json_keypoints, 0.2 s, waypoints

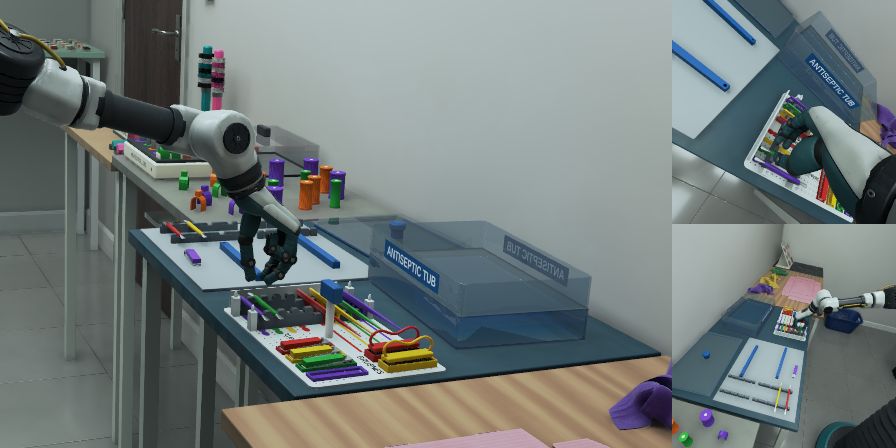R 349 -633 59, -14 6 -99, 91 -39 -16, 11, tips 15 34 125, 24 60 125, 6 59 126, -10 42 60, -22 41 54. Base. Camera -818 -1726 542, 75 61 -24, 64 -76 6
{"arm": {"points": [365.7, -640.3, 177.7, 334.6, -626.5, 61.5, 362.6, -638.7, 56.7], "thumb": [14.8, 33.6, 124.5], "index": [23.9, 59.5, 125.5], "middle": [6.0, 59.4, 126.1], "ring": [-9.8, 42.1, 59.7], "little": [-21.9, 40.9, 54.1]}, "base": [0.0, 0.0, 0.000]}

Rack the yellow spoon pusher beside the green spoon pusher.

{"arm": {"points": [395.4, -582.6, 182.4, 366.4, -569.4, 65.6, 394.5, -581.6, 61.4], "thumb": [14.8, 34.3, 124.5], "index": [23.9, 59.1, 126.1], "middle": [6.0, 59.4, 125.1], "ring": [-9.8, 42.1, 62.7], "little": [-20.9, 38.9, 57.1]}, "base": [-0.2, 0.1, 0.000]}
